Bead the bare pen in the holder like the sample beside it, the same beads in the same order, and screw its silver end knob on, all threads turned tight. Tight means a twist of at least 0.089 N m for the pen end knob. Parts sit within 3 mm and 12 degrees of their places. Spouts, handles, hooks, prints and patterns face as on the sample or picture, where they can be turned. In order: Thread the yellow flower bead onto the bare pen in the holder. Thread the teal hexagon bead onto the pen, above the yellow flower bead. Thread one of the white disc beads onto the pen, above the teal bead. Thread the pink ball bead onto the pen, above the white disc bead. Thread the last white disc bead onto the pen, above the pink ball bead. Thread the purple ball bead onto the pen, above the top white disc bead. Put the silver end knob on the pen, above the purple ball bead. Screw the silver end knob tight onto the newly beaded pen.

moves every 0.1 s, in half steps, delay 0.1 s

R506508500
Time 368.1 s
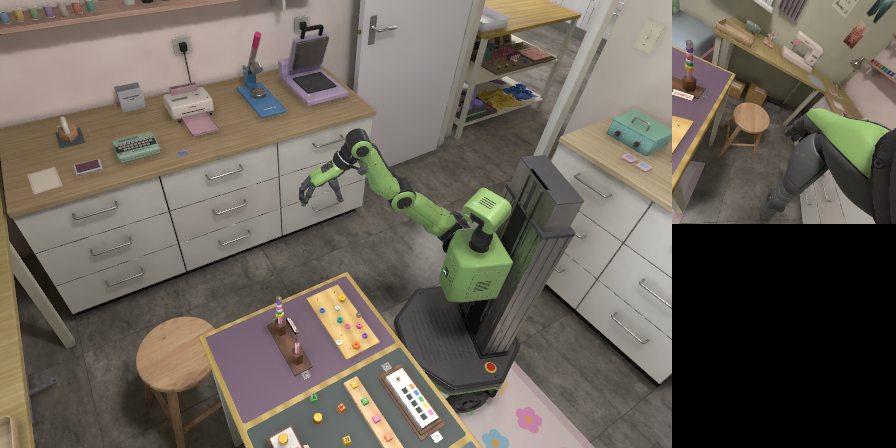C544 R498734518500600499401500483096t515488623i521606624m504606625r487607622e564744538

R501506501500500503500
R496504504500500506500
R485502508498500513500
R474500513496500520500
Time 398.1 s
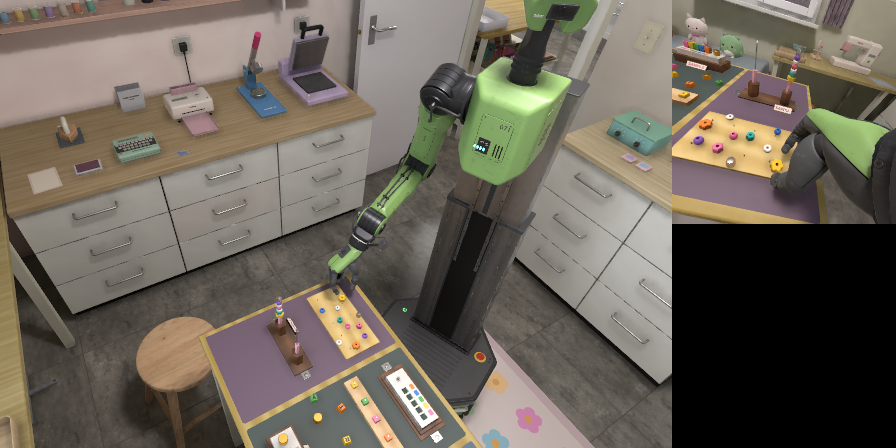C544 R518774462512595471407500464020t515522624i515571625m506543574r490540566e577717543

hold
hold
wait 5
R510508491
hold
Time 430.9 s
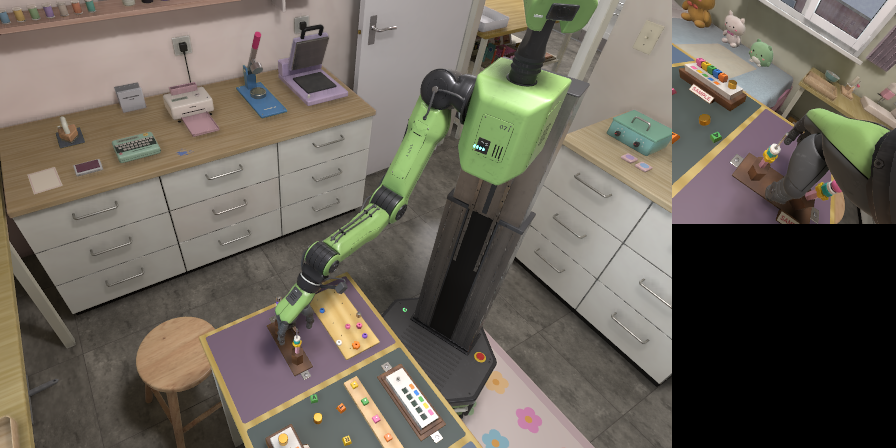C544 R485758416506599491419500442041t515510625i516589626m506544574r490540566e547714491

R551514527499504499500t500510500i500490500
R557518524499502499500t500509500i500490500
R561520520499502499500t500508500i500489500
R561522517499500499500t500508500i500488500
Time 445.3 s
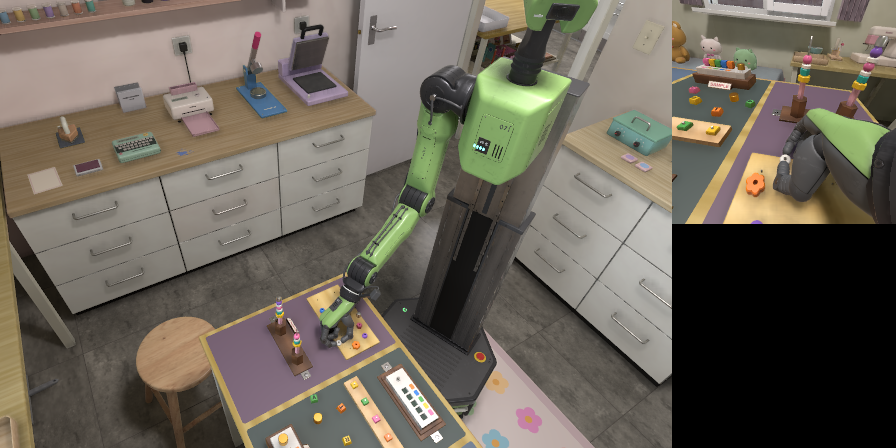C544 R513784421517589457407500463005t517532606i518559608m506544574r490540566e570722505

Rt500503499i500496499
Rt500503499m500500497r500500497
Ri500497499m500500497r500500497
Rt499502499m500500497
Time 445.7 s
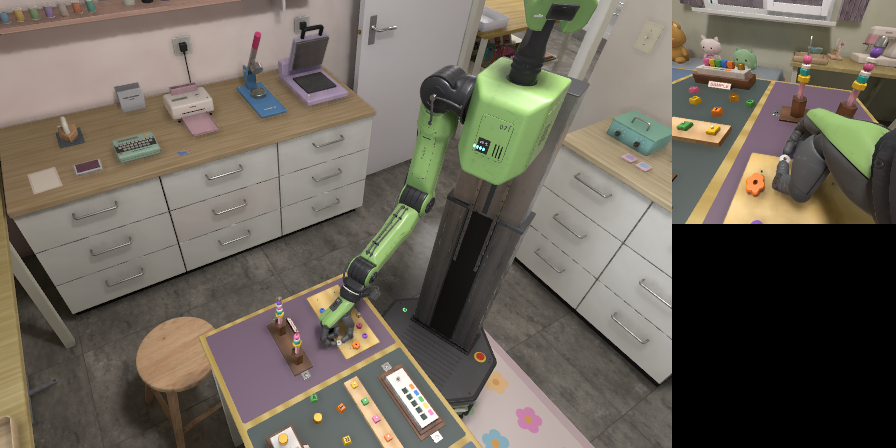C544 R513784421517589457407500463004t518533606i518559608m506544571r490540563e570722505

Rm500500497r500501498
R509500489
R509488489
R508470488
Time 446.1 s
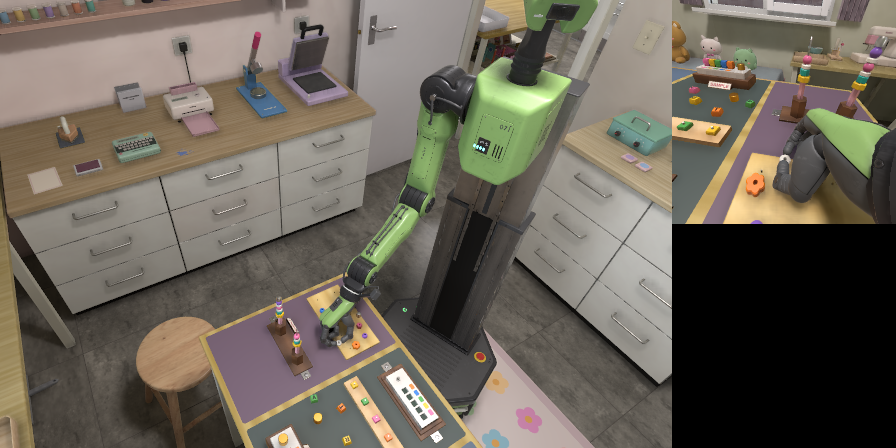C544 R513784421517589458407500463004t517533606i518559608m507544568r490541560e571722506

R505450488
R498432486
R491418484500504500500
R481414479500506500500
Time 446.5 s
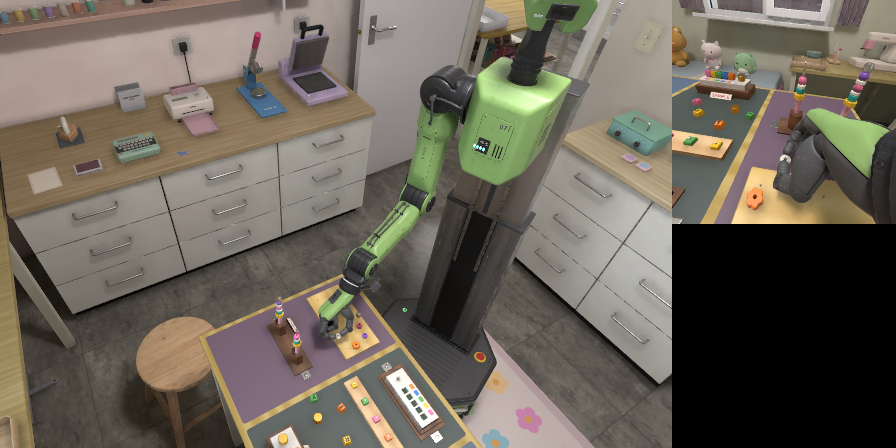C544 R511771420517589457407500463004t517533606i518559608m507544568r490541560e570722507

R473416476501506501500
R463422471501508501500
R455430468501510499500
R451444466503510500500
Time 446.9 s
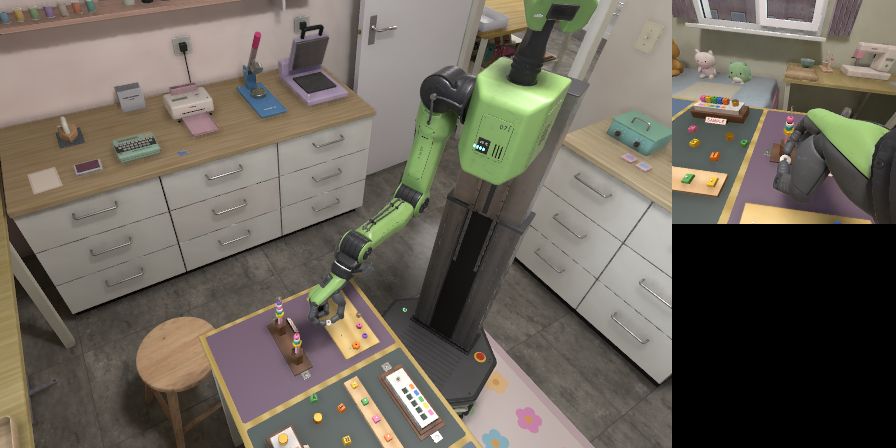C544 R502752417514589456405500468004t517533606i518559608m507544568r490541560e561720502

R451464469501510501500
R462484473501510501500
R476496476
R488502481500504503500
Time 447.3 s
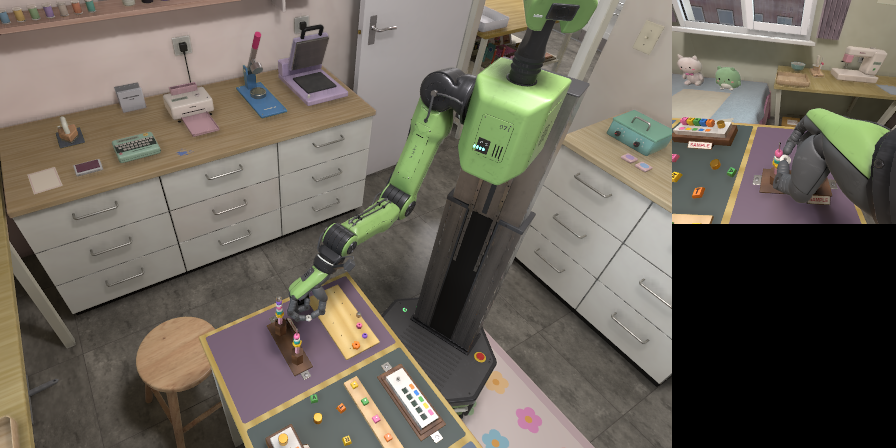C544 R490744414512589456403500474004t517533606i518559608m507544568r490541560e552717497

R498504483
R505506485500502500500
hold
hold
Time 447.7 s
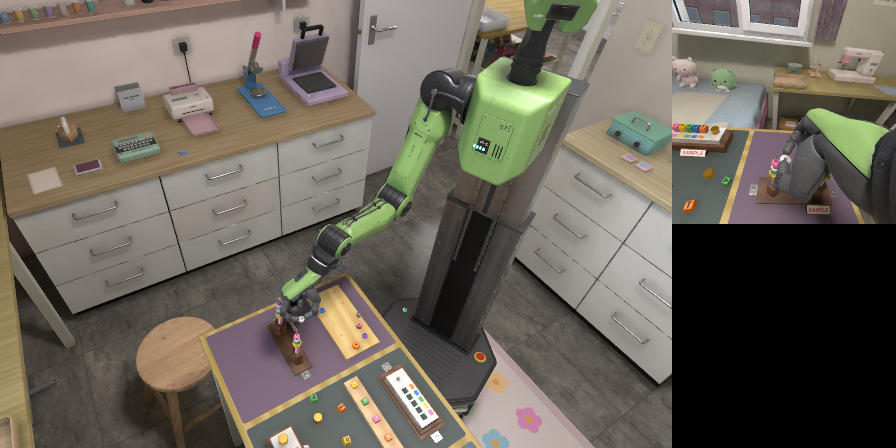C544 R487744413511589456403500476004t517533606i518559608m507544568r490541560e551717496

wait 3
R508506479
R504506472
R502506466
R500506465501498501500
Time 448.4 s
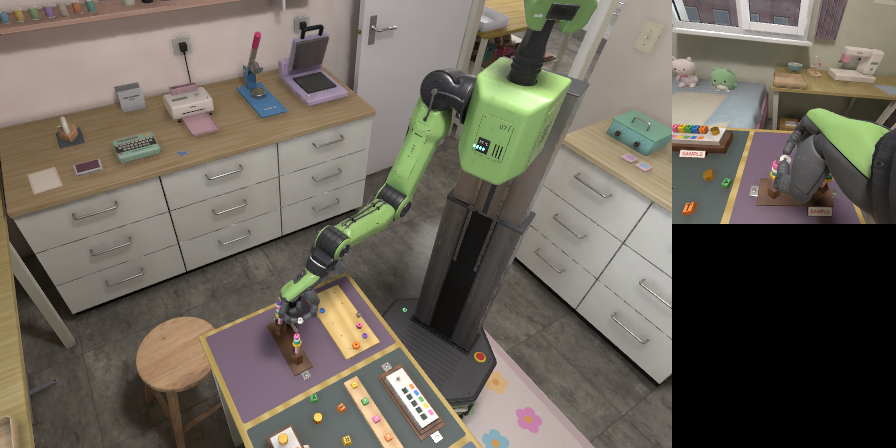C544 R486744411511589456403500475004t517533606i518559608m507544568r490541560e550716494

R506508471
R508508476
R509512483
R509514486
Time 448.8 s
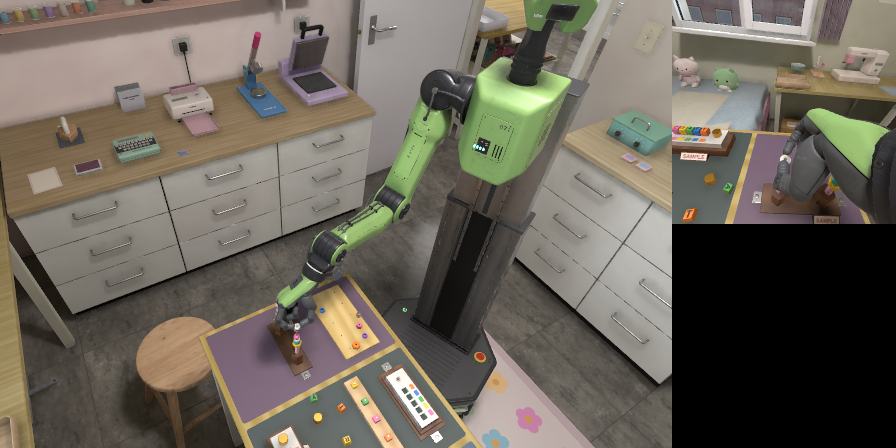C544 R485745408512589456403500474004t517533606i518559608m507544568r490541560e549715491

R511518488
R512520486
R512526486
R512528486
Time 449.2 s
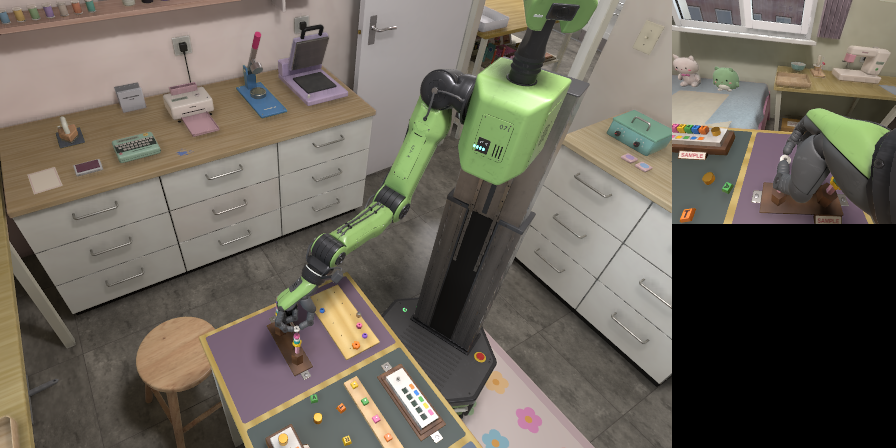C544 R485748408512589456403500474004t517533606i518559608m507544568r490541560e549715492

R512526486
R512522486501500501500
R511514488
hold
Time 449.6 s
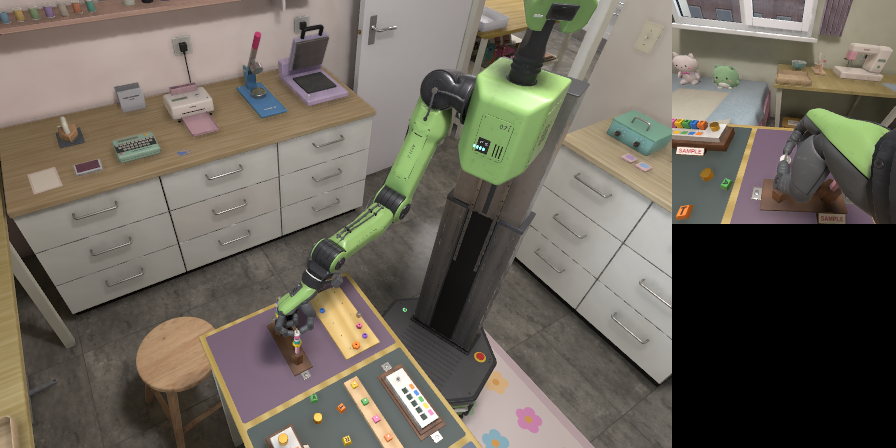C544 R485753408512589456404500473004t517533606i518559608m507544568r490541560e549715492

hold
hold
Rt499500500i500499501m500500501
Rt500494508i498508511r500500501
Rt498479517i496527518m500500502r500500502
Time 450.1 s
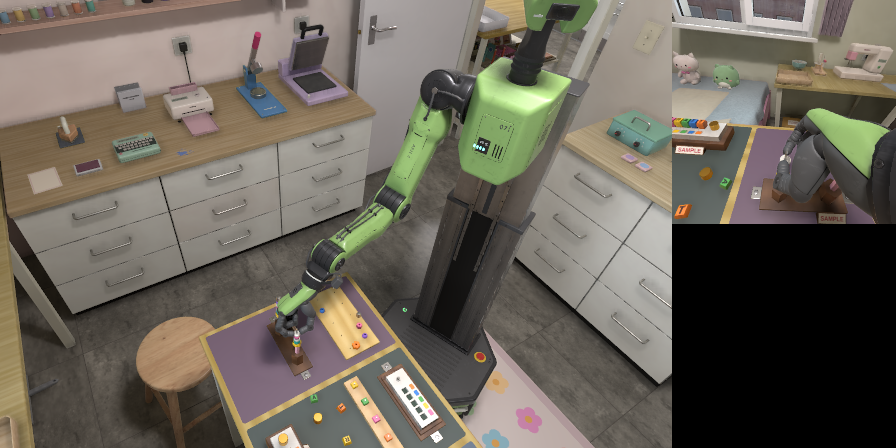C544 R485753408512589456404500474004t517533607i518559609m507544568r490541560e549715492

Rt500464517i496539514m500500505r500499504
Rt498465509i499533505m500500506r500499505
Rt500478502i501518499
Rt499489498i501509498
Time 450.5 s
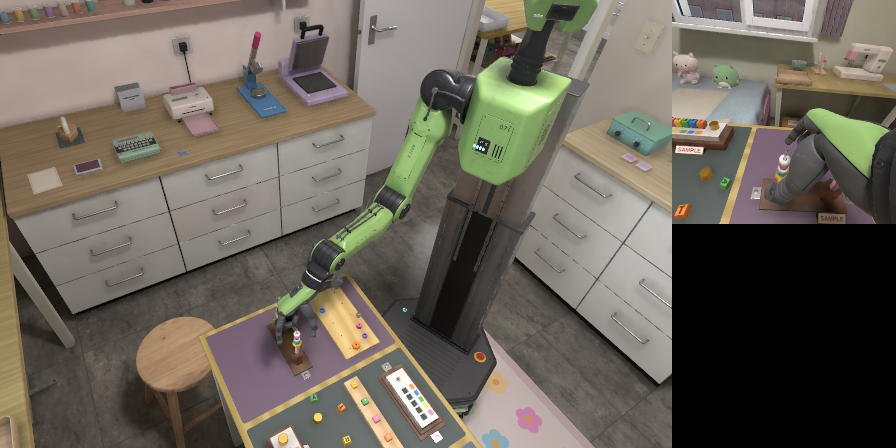C544 R485753408512589456404500474061t516496625i514600625m507544573r490540565e549715492

Rt500494499
hold
R512504489t499508501i500493502
R512502495500502500500t499513501i500489501
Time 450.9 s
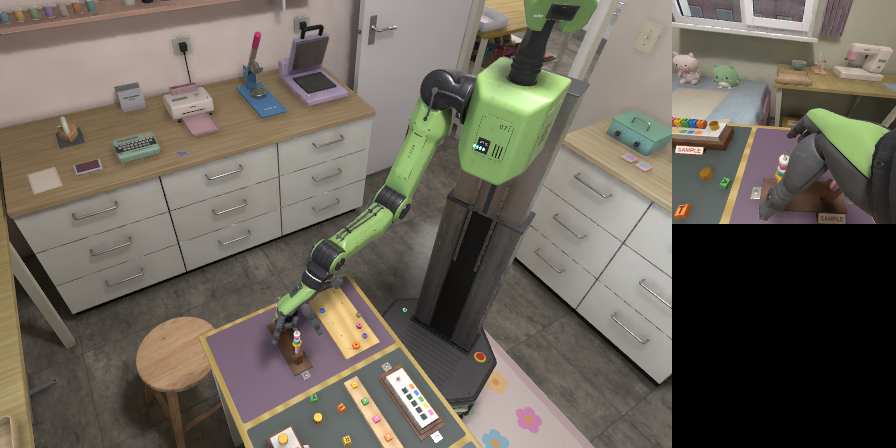C544 R485753408512589456404500474072t515488623i515605624m506544575r490540566e549715492

R515504505500504500500t500514501i500489501
R525504515i500489500
R537506523i500488500
R553512525t500503498i500488500
